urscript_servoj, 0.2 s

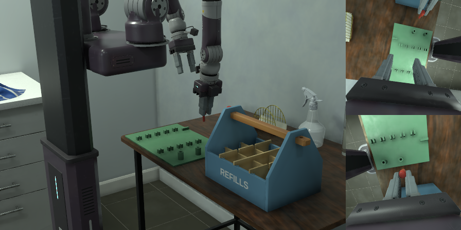R joints -11 41 49 91 109 11 -6, 354 -92 190, 1 19 -98, 100 -5 0, 16. L joints -1 28 42 89 45 30 47, 418 104 305, -3 -35 -93, -100 5 2, 50. Torso joints 922. Base. Camera -675 -1377 701, 54 79 -30, 82 -57 -3
servoj([-0.1834, 0.7171, 0.8475, 1.5908, 1.9028, 0.1985, -0.0977]) # right
rq_move(212) # right
servoj([-0.0169, 0.4902, 0.7393, 1.5503, 0.7843, 0.5262, 0.8212]) # left
rq_move(120) # left
set_torso([0.922])
set_base([0.000, 0.000, 0.0000])

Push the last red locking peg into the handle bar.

servoj([-0.0962, 0.7025, 0.5797, 1.8566, 1.6897, 0.1899, 0.0304]) # right
rq_move(255) # right
servoj([-0.0172, 0.4893, 0.7398, 1.5508, 0.7847, 0.5249, 0.8212]) # left
set_base([0.000, 0.000, 0.0002])
